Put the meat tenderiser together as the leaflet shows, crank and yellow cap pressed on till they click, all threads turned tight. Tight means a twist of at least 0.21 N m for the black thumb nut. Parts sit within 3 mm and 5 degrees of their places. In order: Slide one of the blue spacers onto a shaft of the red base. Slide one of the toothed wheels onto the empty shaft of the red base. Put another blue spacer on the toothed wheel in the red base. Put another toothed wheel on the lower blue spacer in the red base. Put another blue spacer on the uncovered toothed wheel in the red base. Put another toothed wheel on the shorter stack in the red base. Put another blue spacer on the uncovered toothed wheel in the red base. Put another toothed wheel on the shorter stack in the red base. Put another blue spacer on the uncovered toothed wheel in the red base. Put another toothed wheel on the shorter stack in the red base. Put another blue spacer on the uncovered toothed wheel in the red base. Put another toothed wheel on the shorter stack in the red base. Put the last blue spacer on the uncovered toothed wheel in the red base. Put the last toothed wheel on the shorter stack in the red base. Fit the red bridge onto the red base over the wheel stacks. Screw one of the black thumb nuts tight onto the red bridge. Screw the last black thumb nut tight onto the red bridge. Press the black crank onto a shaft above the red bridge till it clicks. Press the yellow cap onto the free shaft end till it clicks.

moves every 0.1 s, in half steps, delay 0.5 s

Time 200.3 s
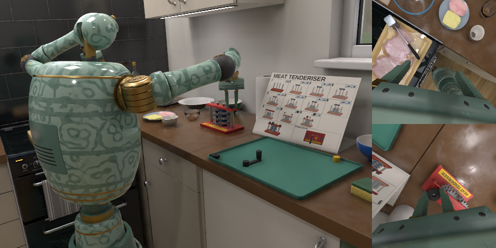C516 R545584600500600501401500517028e527532529 L389547637518596523578500437110e314524626

R496500498500612502500
R496500498500612502500e502520502
R496500498500612500500
R496500498500610500500
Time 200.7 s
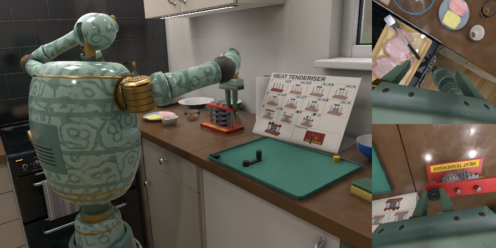C516 R545584600500600501446499584028e527534529 L389547637518596523578500437110e314524626

R496500500500612502500
R496500500500610502500
R496500500500612500500
R496500500500612500500
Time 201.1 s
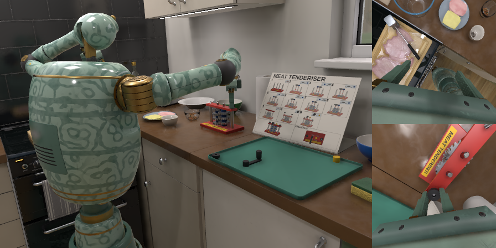C516 R545584599500600501525499597028e528537529 L389547637518596523578500437110e314524626

R496500500500586502500
R496500500500542502500
hold
hold
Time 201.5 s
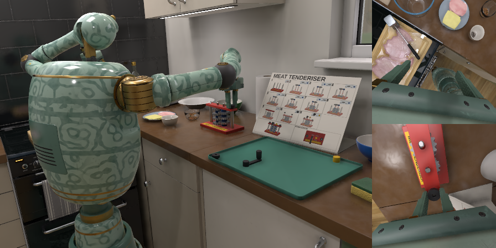C516 R545584599500600501588500548028e528540530 L389547636518596523578501437110e314524626

R496500500500518502500
R496500500500534502500
R496500500500526500500
hold
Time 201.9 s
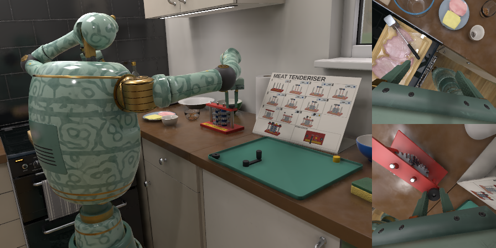C516 R545584599500600501600500490028e528541530 L389547636518596523578500437110e314524626

hold
R496500500500504502510
hold
R500500500500494500500
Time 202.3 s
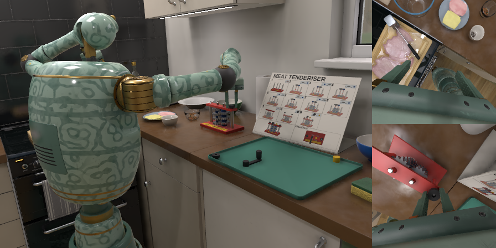C516 R545584599500600501598500478028e528542530 L389547636518596523578501437110e314524626

R500498498500454498500
R500498498502412500500
R500498500500392500500
R500498500500388500500
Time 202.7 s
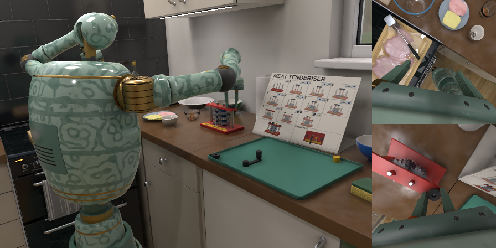C516 R545584599499600501597501474038e528542530 L389547636518596523578500437110e314524626

R500498500500388500500
R500500498502388500500
R500500498502388500500
R500498498500388500500
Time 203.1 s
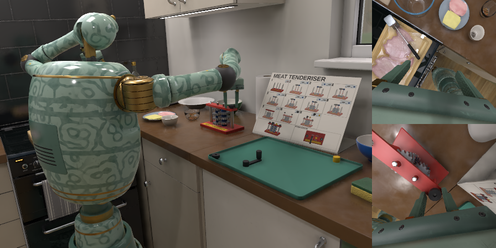C516 R544584599499600501600501506038e528541530 L389547636518596523578500437110e314524626

R500496500500388500500
R500498500500386500500
R500500498500386500500
R500500498502388500500
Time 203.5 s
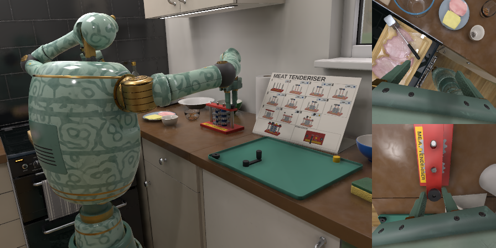C516 R545584600499600501562500578038e528538529 L389547637518596523578500437110e314524626

R498500500502388500500
R500498500500388500500e498496500
R500498500500388500500
R500498500500388500500
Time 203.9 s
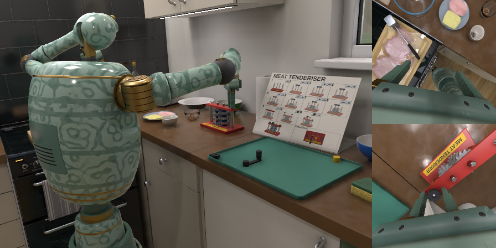C516 R545584599499600501483499599038e527535529 L389547637518596523578500437110e314524626

R500498498502388500500
R498498498502388500500
R500498498500388500500
R500496498500394500500
